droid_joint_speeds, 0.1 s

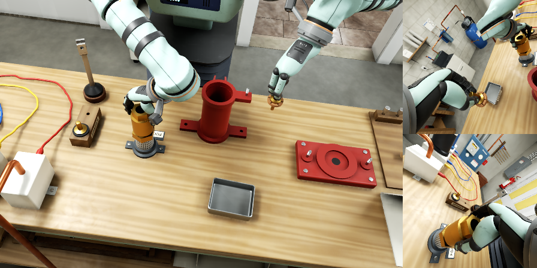R joints 125 18 -111 56 -112 139 -66, 550 -46 142, 0 0 -100, -41 -91 0, 53, tips 12 6 105, 18 73 106, 3 71 105. L joints 104 86 -62 103 125 -84 40, 551 253 302, 0 0 -100, -88 48 0, 6, tips 13 -30 104, 18 -49 105, 4 -48 105. Torso joints 157. Base. Camera 1055 132 803, -59 -3 -81, -14 99 7

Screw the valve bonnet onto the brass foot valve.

[0.17, 0.40, 0.17, 1.23, -0.31, -1.01, -0.37, 0.28, 0.007, 0.025, 0.001, 0.000, -0.011, 0.000, 0.000, 0.000, 0.000, 0.00, 0.01, 0.00, 0.01, 0.00, 0.00, 0.00, 1.00, 0.000, 0.000, 0.000, 0.000, 0.000, 0.000, 0.000, 0.000, 0.000, 0.001, 0.000, 0.000, 0.00]
